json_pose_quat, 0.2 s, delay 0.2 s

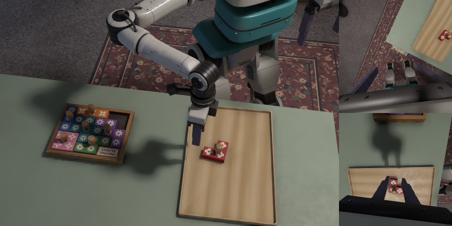R 402 -430 95, -1 0 -100, -74 68 1, 44. L 345 14 282, 0 0 -100, 0 -100 0, 128. Base. Camera 1021 -834 1098, -57 28 -77, 44 90 0
{"right": {"position": [0.402, -0.430, 0.095], "rotation": [0.004, 0.402, -0.916, -0.002], "gripper": 0.044}, "left": {"position": [0.345, 0.014, 0.282], "rotation": [0.001, -1.000, 0.000, -0.001], "gripper": 0.128}, "base": [0.000, 0.000, 0.000]}

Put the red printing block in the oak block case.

{"right": {"position": [0.442, -0.378, 0.094], "rotation": [0.000, 0.302, -0.953, -0.003]}, "left": {"rotation": [0.000, -1.000, 0.000, 0.000]}}
